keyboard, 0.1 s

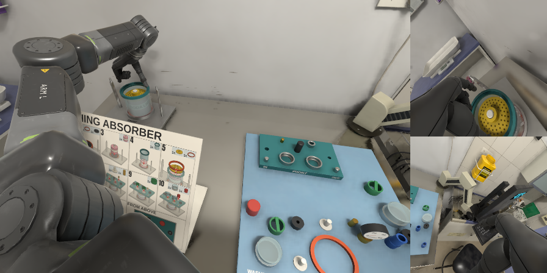R 537 69 -55, 0 100 0, 66 0 75, 96, tips 15 -12 123, 21 106 124, 4 106 125, -13 107 122, -28 104 102. L -289 393 694, 0 100 -1, 96 0 -28, 72, tips 15 13 123, 16 -105 123, 6 -44 74, -10 -40 66, -21 -39 59. Base. Head 41 45. Camera 552, 0 71 70, 100 0 0

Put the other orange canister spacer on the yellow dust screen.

R> w1 L> d3 r8 s2 x8 thumb 0 -4 0 index -1 8 1
